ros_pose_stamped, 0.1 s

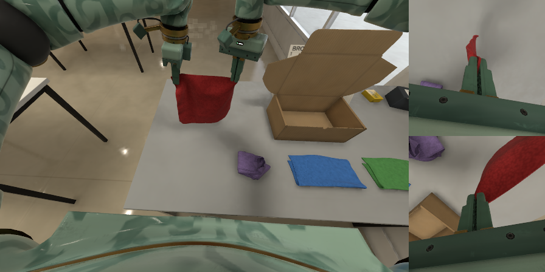R 542 -76 316, 0 0 -100, 43 91 0, 3. L 540 119 302, 0 14 -99, 100 -1 0, 2. Base. Head 3 56. Camera 132 4 577, 56 3 -83, 5 -100 0
right_pose: {position: {x: 0.5420, y: -0.0759, z: 0.3161}, orientation: {x: 0.218, y: 0.976, z: 0.001, w: 0.002}}
right_gripper: {position: 0.0025}
left_pose: {position: {x: 0.5399, y: 0.1194, z: 0.3024}, orientation: {x: -0.709, y: -0.701, z: -0.047, w: 0.049}}
left_gripper: {position: 0.0024}
base: {forward: 0.0000, left: 0.0000, turn_left: 0.000}
head: {pan: 0.052, tilt: 0.980}

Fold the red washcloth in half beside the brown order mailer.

right_pose: {position: {x: 0.5419, y: -0.0758, z: 0.3162}, orientation: {x: 0.219, y: 0.976, z: 0.001, w: 0.003}}
right_gripper: {position: 0.0000}
left_pose: {position: {x: 0.5398, y: 0.1196, z: 0.3024}, orientation: {x: -0.709, y: -0.702, z: -0.047, w: 0.049}}
left_gripper: {position: 0.0000}
base: {forward: 0.0002, left: 0.0000, turn_left: 0.000}
